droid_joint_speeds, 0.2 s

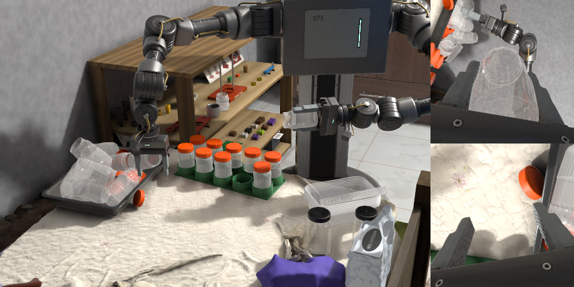R joints 99 61 -126 72 -64 13 -74, 495 -601 120, 0 1 -100, -6 -100 -1, 72. L joints 63 19 -100 109 14 -8 161, 443 -154 268, 17 -99 0, 20 3 98, 54. Torso joints 495. Base. Camera 1943 -280 923, -90 -7 -44, -6 100 -5

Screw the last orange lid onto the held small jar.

[-0.16, -0.03, 0.11, -0.33, -0.02, 0.04, -1.16, 0.34, 0.01, 0.00, 0.00, 0.01, 0.00, 0.00, 0.01, 0.59, -0.004, 0.000, 0.000, 0.00]
